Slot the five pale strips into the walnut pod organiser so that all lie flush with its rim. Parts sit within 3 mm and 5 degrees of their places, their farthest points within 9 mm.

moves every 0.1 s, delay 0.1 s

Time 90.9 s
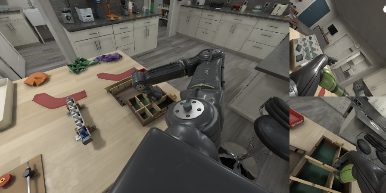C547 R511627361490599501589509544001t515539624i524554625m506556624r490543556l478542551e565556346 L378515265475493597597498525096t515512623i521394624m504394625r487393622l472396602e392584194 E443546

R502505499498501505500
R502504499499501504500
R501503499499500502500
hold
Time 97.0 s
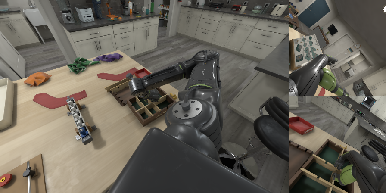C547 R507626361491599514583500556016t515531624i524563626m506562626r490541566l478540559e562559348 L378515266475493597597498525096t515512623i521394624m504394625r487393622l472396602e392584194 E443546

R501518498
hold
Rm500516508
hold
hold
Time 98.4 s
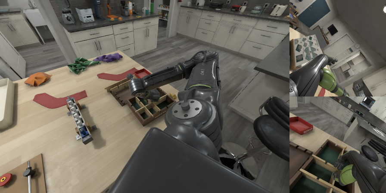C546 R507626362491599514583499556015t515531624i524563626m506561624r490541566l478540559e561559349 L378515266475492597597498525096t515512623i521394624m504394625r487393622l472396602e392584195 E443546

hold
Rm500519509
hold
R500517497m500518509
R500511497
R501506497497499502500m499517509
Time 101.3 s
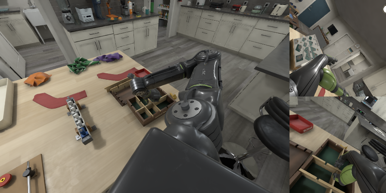C547 R508627362491599511583502556020t515531624i524563626m506569630r490541566l478540559e563558347 L378515266475493597597498525096t515512623i521394624m504394625r487393622l472396602e392584194 E443546

Rm500502499
R501501499m500501499
R500497498499500501500m500499499
R501496496497500500500m500497499
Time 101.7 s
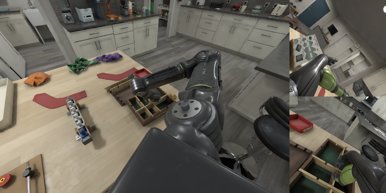C547 R508627362491599511583502556020t515531624i524563626m507570628r490541566l478540559e563558347 L378515266475493597597498525096t515512623i521394624m504394625r487393622l472396602e392584194 E443546

R503497492496500498500m500494498
R506499487495500495500m499494498
R507500485494500494500
R506501488494500495500
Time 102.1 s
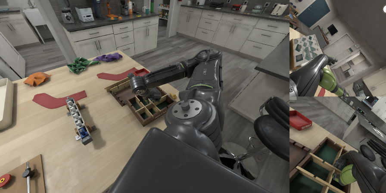C547 R510626358494600505583502556017t515531624i524563626m507564626r490541566l478540559e563558347 L378515265475493597597498525096t515512623i521394624m504394625r487393622l472396602e392584194 E443546

R504501493496500497500
R502501496
hold
R500501499
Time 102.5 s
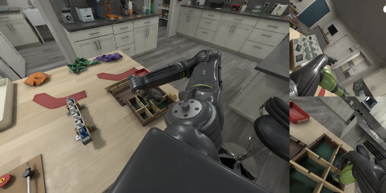C547 R512626355499600499583502556016t515531624i524563626m506563625r490541566l478540559e563558347 L378515265475493597597498525096t515512623i521394624m504394625r487393622l472396602e392584194 E443546

hold
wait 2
R500503499
R501506499501500499500
R501507498
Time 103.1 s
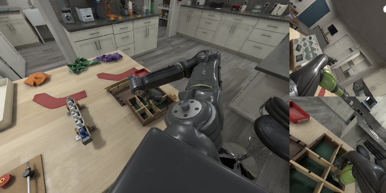C547 R512627355499600499583501556016t515531624i524563626m506563625r490541566l478540559e562558347 L378515265475493597597498525096t515512623i521394624m504394625r487393622l472396602e392584194 E443546

R500506498
R500505499
R500505499
R500505499
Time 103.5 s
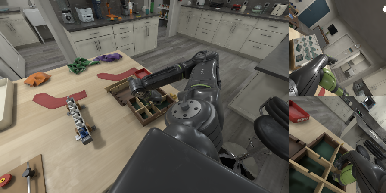C547 R512628355500600500583500556016t515531624i524562626m506563625r490541566l478540559e562559348 L378515266475493597597498525096t515512623i521394624m504394625r487393622l472396602e392584194 E443546

R500505499i500501500
hold
Rm501500500
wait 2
R500498498i501502501m500501501
R499490500499499501500
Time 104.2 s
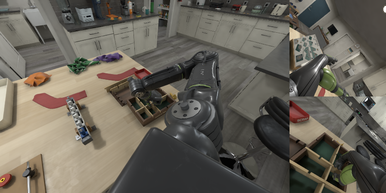C547 R512629355500600500583500556015t515531624i523561625m507562625r490541566l478540559e561559348 L378515266475493597597498525096t515512623i521394624m504394625r487393622l472396602e392584194 E443546

R495481506500495500500
R489478511500489500500i500499500
R480485520500480500500
R472493529500473500500m500500499
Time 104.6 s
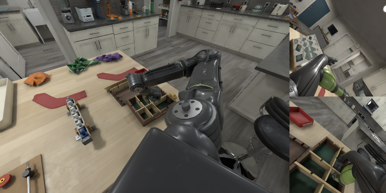C547 R509622358500600499578501563017t515531624i524563626m507563626r490541566l478540559e562558347 L378515266475493597597498525096t515512623i521394624m504394625r487393622l472396602e392584194 E443546

R468498534500469500500
R466500536500468501500
R466501535501468501500
R467501535501468501500
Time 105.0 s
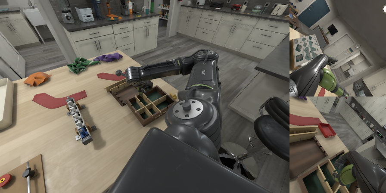C547 R496620373501600498543501590016t515531624i524562626m506563625r490541566l478540559e560559348 L378515266475493597597498525096t515512623i521394624m504394625r487393622l472396602e392584194 E443546

R467500535501468501500
R466500535501468501500
R466501535500468501500
R466502535500468501500e485502506
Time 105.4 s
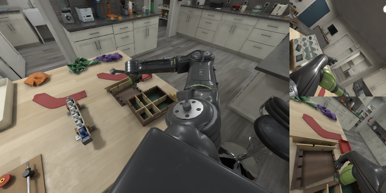C547 R481620389501600499496501600016t515531624i524562626m506563625r490541566l478540559e557560350 L378515265475493597597498525096t515512623i521394624m504394625r487393622l472396602e392584194 E443546

R467504534501468502500e481502507
R469505532501470502500
R475507525501477501500
R482506517501484501500
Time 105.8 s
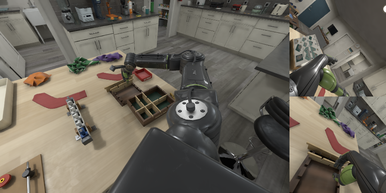C547 R467621404501600499451502587016t515531624i524562626m506563625r490541566l478540559e549562352 L378515265475493597597498525096t515512623i521394624m504394625r487393622l472396602e392584193 E443546

R491505508501491501500
R498503502
hold
hold
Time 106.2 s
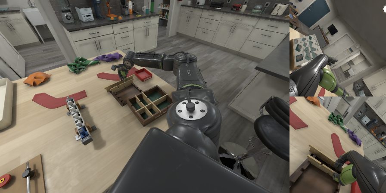C547 R463623409501600500438501578016t515531624i524562626m506563625r490541566l478540559e544564353 L378515265475493597597498525096t515512623i521394624m504394625r487393622l472396602e392584193 E443546

hold
hold
R500502498
R501504498
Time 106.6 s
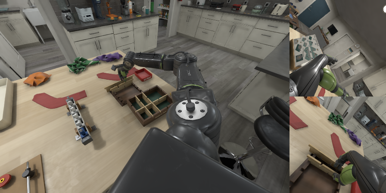C547 R463623409501600500438501579016t515531624i524562626m506563625r490541566l478540559e544564353 L378515265475493597597498525096t515512623i521394624m504394625r487393622l472396602e392584193 E443546

R502508498
R502513498500500501500
R501515498
R500514499t500505500i500494499m500496500
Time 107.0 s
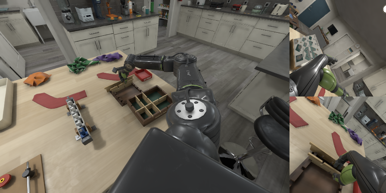C547 R463628409500600500438500578016t515531624i524562626m506563625r490541566l478540559e544565353 L378515265475493597597498525096t515512623i521394624m504394625r487393622l472396602e392584194 E443546

R500510499
R500505498t500505500i500494500m500496500
Rt500505500i499501500m500496500
Rt500504500i499501500m500498500
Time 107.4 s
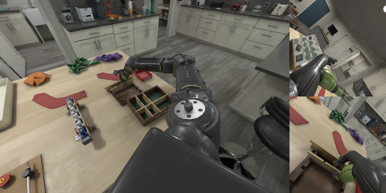C547 R463631409500600500438500579007t515536624i524558626m507559625r490541566l478540559e543566353 L378515265475493597597498525096t515512623i521394624m504394625r487393622l472396602e392584193 E443546

Rt500504500m500501500
Rt500505500
Rt500502499i500497499m500497499r500500499
Rt501506497i500495498m499494498r500500498l501500499
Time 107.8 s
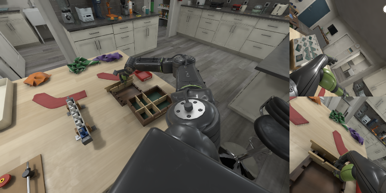C547 R463631409500600500438500578004t515541625i524560626m507560625r490541566l478540559e543566353 L378515265475493597597498525096t515512623i521394624m504394625r487393622l472396602e392584193 E443546

Rt501509496i499493498m499492498r500500497l501500497
R500496498m499494498r500500497
R500488498i499495499r500500497
R500473499500500500500r500500497l501500498
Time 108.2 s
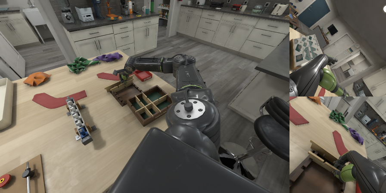C547 R463630409500600500438500578002t515541624i524558625m506558625r490540563l479540557e543566353 L378515265475493597597498525096t515512623i521394624m504394625r487393622l472396602e392584193 E443546

R501462499r500500497l501501498
R504461496500503500500r500500497l500501498
R509468492500507500500
R519481486501514501500r500501497l500500498
